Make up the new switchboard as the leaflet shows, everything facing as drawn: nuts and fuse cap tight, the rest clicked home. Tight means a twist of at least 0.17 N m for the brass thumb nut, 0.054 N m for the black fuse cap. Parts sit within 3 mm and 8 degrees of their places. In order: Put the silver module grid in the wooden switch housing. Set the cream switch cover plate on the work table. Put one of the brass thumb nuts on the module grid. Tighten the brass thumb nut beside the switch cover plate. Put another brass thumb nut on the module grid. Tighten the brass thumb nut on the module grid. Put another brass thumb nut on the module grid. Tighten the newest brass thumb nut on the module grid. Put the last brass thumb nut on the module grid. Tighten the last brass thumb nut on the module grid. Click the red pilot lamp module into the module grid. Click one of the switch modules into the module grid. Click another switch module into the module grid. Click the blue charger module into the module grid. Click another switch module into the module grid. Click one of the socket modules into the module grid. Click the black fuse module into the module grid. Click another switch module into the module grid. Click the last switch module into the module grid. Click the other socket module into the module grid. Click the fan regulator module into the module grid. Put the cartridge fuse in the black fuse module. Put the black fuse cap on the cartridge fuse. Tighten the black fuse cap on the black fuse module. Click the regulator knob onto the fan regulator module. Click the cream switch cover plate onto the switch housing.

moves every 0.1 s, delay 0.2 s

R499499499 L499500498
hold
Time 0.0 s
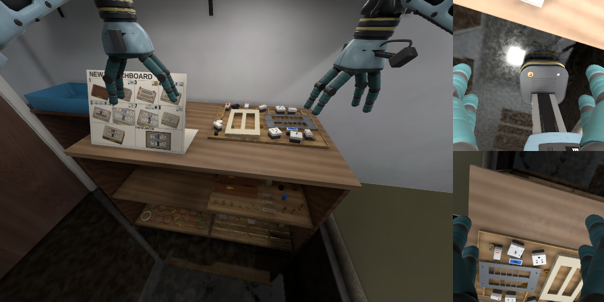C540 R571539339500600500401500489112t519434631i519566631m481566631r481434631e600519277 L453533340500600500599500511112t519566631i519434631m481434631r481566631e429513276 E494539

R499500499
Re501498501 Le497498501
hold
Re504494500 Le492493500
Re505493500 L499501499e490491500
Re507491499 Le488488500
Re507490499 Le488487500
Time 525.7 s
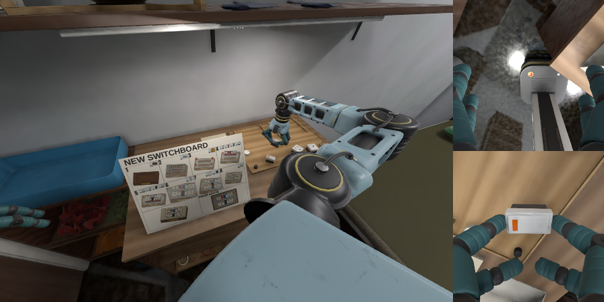C546 R557627384500600500577500436041t519472632i519529631m481514609r481487609e590557314 L385590268500600500559500581112t519566631i519434631m481434631r481566631e400529193 E446546

R416497505500511502500
R416496500500511502500
R416497494501512501500
R417497489501512501500
R418497483501512501500
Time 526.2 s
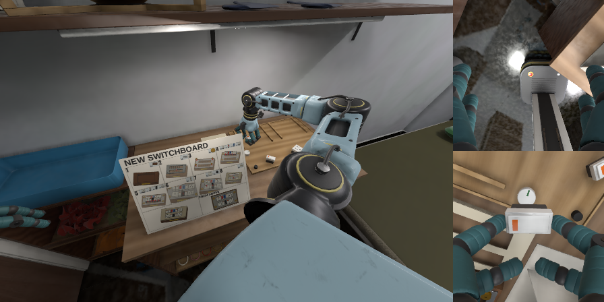C546 R520626387499600500564501424041t519472632i519529631m481514609r481487609e573557333 L385590268500600500559500581112t519566631i519434631m481434631r481566631e400529192 E446546

R418496479500511501500
R419496475500511501500
R420497473500511501500
R421497472501512502500e443496517 Le500501501
R421497472501512502500e440495513
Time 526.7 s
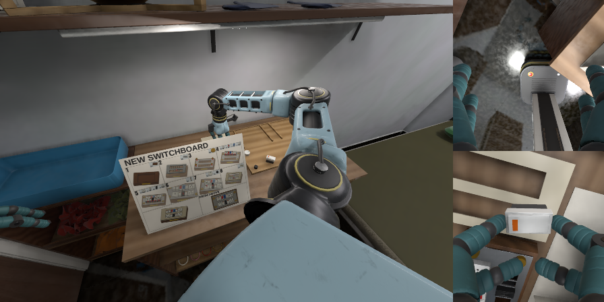C546 R491626381499600501553501415041t519472632i519529631m481514609r481487609e559556341 L385590268500600500559500581112t519566631i519434631m481434631r481566631e400529192 E446546

R422497472501511502500
R423497472500511501500
R431501475500510501500
R442506478500508501500
R462514485501505501500
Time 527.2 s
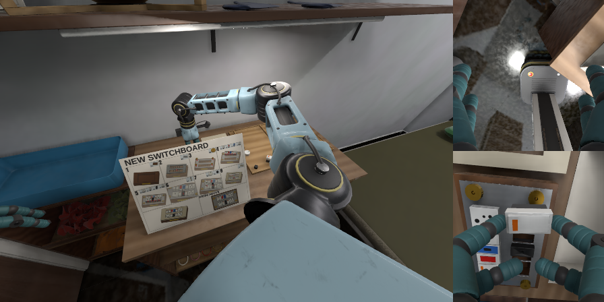C546 R460625371499600501539502408041t519472632i519529631m481514609r481487609e535554347 L385590268500600500559500581112t519566631i519434631m481434631r481566631e400529192 E446546

R480519491
R493516497
hold
hold
R501500499
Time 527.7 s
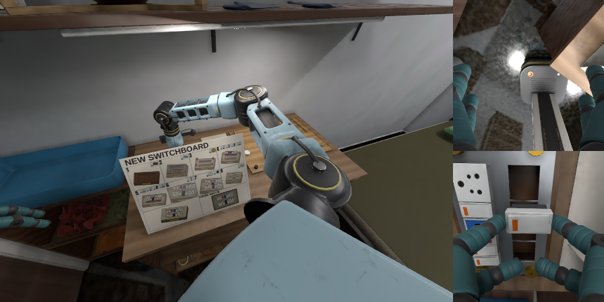C546 R448630367498600502533502406041t519472632i519529631m481514609r481487609e521557346 L386590268500600500559500581112t519566631i519434631m481434631r481566631e401529192 E446546

hold
hold
R496499501500501500500
R492499503499501500500
R492499503
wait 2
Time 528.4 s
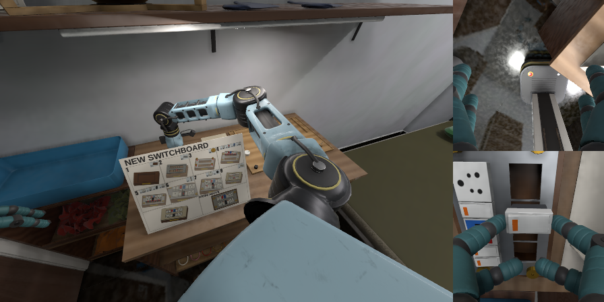C546 R446631367498600502533502406041t519472632i519529631m481514609r481487609e519557345 L386590268500600500559500581112t519566631i519434631m481434631r481566631e400529192 E446546

hold
hold
hold
hold
R501499500
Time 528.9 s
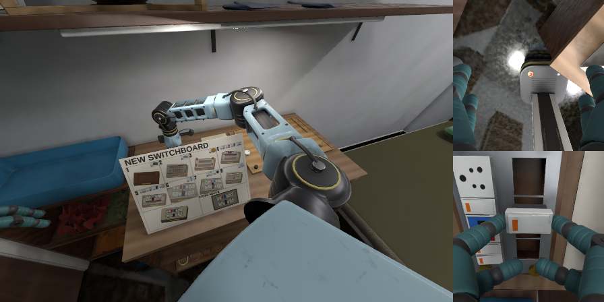C546 R445631368498600501532502405041t519472632i519529631m481514609r481487609e518558345 L386590268500600500559500581112t519566631i519434631m481434631r481566631e401529192 E446546

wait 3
R501506499
R501512499501501500500
R501515499
R500513499
R500508499
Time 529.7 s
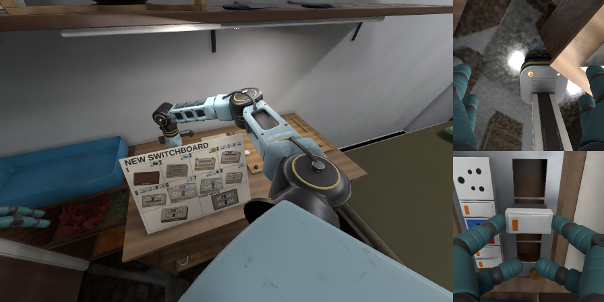C546 R445633368498600501532502405041t519472632i519529631m481514609r481487609e518558345 L386590268500600500559500581112t519566631i519434631m481434631r481566631e401529192 E446546

hold
hold
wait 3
R501503498
R501506498501499501500
R501509498
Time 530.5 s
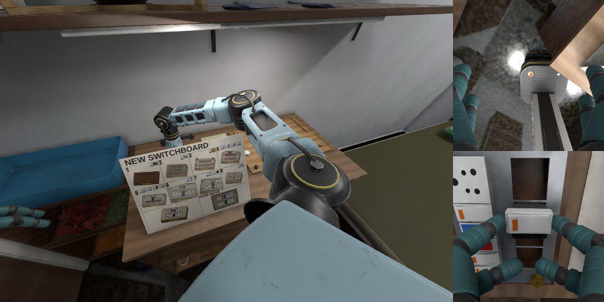C546 R445636368498600502532502405041t519472632i519529631m481514609r481487609e517560345 L386590268500600500559500581112t519566631i519434631m481434631r481566631e401529192 E446546

R501509499
R500509499
R500509499500500500500
hold
hold
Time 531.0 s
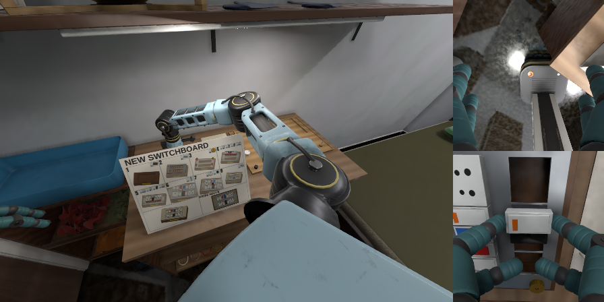C546 R445639368497600503532503405041t519472632i519529631m481514609r481487609e517561345 L386590268500600500559500581112t519566631i519434631m481434631r481566631e401529192 E446546

hold
hold
hold
Rt500495500i500504500
Rt500491500i500506500
Rt500488499i500509500
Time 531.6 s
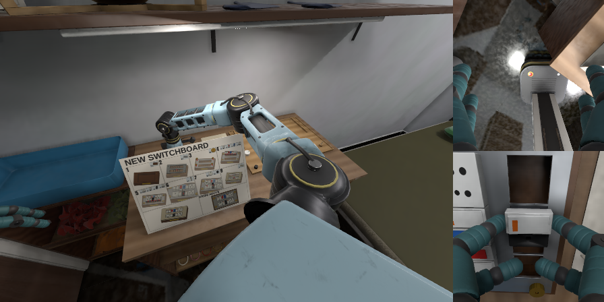C546 R445641368497600502532503405041t519472632i519529631m481514609r481487609e516562345 L386590268500600500559500581112t519566631i519434631m481434631r481566631e401529192 E446546

Rt500493500i500505500
R501499499t499501500i500501500
Rt499506500i500497500
Rt499509500
Rt500504500
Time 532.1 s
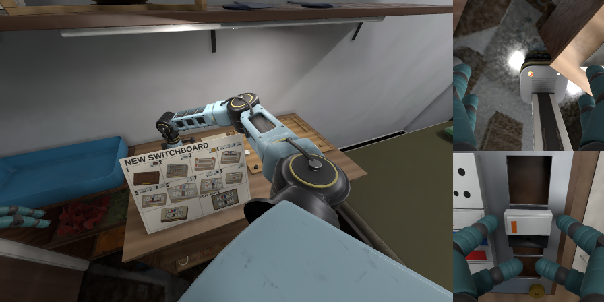C546 R445641368497600502532503405056t519464631i519536631m481514609r481487609e516562344 L386590268500600500559500581112t519566631i519434631m481434631r481566631e401529192 E446546

Rt500500499
Rt500498500
Rt500498500
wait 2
R501491499
R501484499501500500500
R501482499504501500500
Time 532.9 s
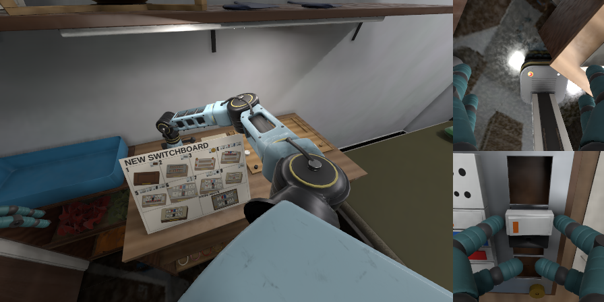C546 R445641368497600502532503405049t519468631i519533631m481514609r481487609e516562344 L386590268500600500559500581112t519566631i519434631m481434631r481566631e401529192 E446546

R501486498507501501500
R500492498
R500496498
hold
R501499498501500500500
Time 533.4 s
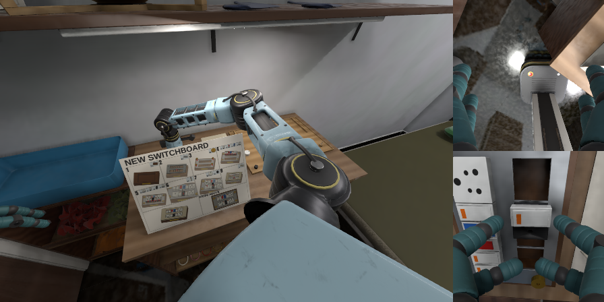C546 R445636368497600508532508406049t519468631i519533631m481514609r481487609e519559345 L386590268500600500559500581112t519566631i519434631m481434631r481566631e401529192 E446546

hold
R501499499
hold
Rt500516500i500490500
Ri500491501
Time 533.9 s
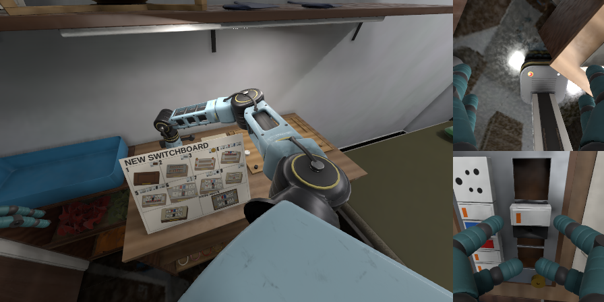C546 R445636368497600509531510406049t519468631i519533631m481514609r481487609e519559345 L386590268500600500559500581112t519566631i519434631m481434631r481566631e401529192 E446546

Rt500515500i500491501
Ri500490500
Ri500490499
hold
hold
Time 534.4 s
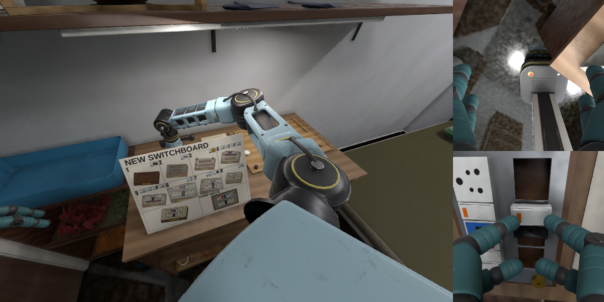C546 R445636368497600509531510406021t519484631i519522632m481514609r481487609e519559345 L386590268500600500559500581112t519566631i519434631m481434631r481566631e401529192 E446546

hold
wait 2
R501503499
R501506499
R501508499
R500507498
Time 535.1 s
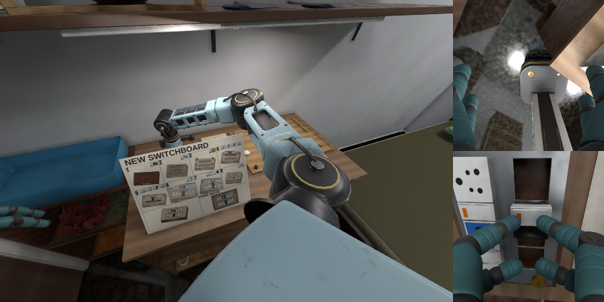C546 R445636368497600509531510406015t519485631i519516631m481514609r481487609e519559345 L386590268500600500559500581112t519566631i519434631m481434631r481566631e401529192 E446546

R500508499
R501509499t500500499i500500501
R501510499t500501499i500501502
R501511499499500500500t500502499
R500509500497500499500t500503499i500502502
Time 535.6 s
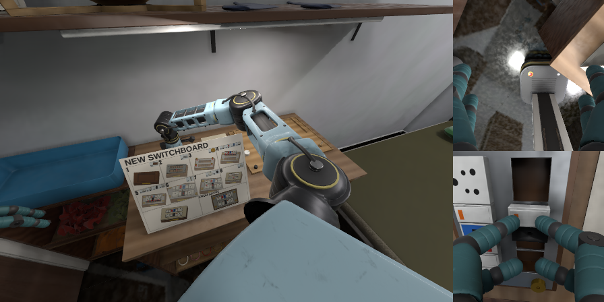C546 R445639368497599510531510406014t519484631i519514630m481514609r481487609e517560346 L385590268500600500559500581112t519566631i519434631m481434631r481566631e400529193 E446546

R500507501495500499500t499504500i500503502
hold
R500506500498500500500
R501506499503500502500t500498501i500502500e501498501
R501507498508500503500t501496502
